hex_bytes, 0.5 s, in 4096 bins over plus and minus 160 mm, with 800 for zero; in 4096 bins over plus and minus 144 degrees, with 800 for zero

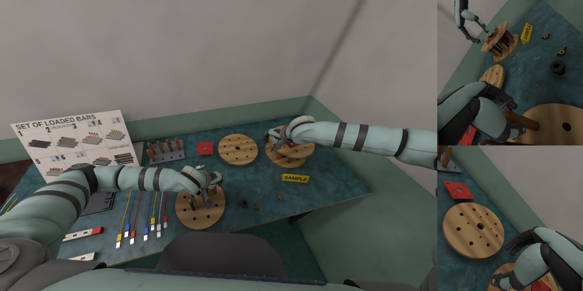R 225 491 418, 0 100 0, -29 0 96, 42, tips 13 12 105, 20 66 105, 6 67 106. L -15 579 266, -3 100 1, -70 -1 -72, 25, tips 13 -20 104, 20 -57 105, 6 -59 105. Base. Head 3 49. Camera 663, 0 76 65, 100 0 0

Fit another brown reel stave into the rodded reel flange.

8008008008008008007868008008008008008008008008008008007A7800800800AC1800800800800800800800800800800800800800800
